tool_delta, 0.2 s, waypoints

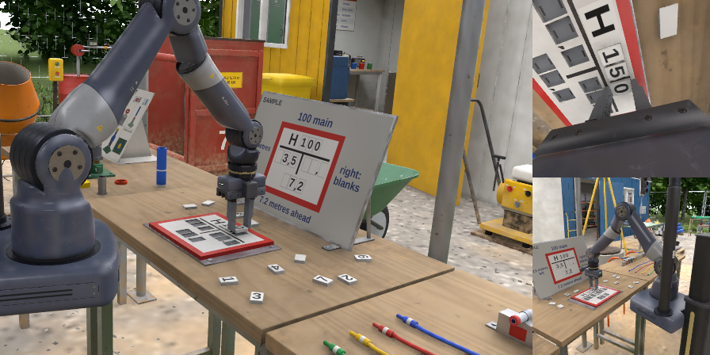R -37 448 1321, 0 100 0, 80 0 60, 35. Base. Camera 486, 1 24 97, 100 -6 0

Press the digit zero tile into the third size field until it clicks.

R499500508500500500466
